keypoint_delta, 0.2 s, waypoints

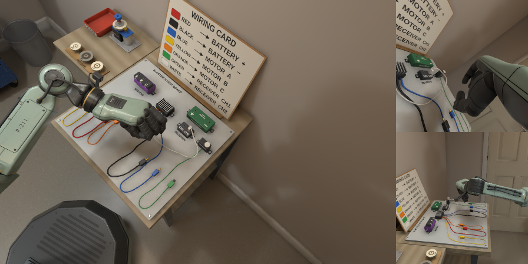R -77 606 274, 43 84 -33, 87 -49 -9, 12, tips 22 34 129, 23 78 131, 8 52 90, -13 49 80. Base. Camera 717, 8 90 43, 100 -9 0

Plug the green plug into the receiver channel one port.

R509497457485513527491511510t500500501i500500500m500500500r500500500 B501500500
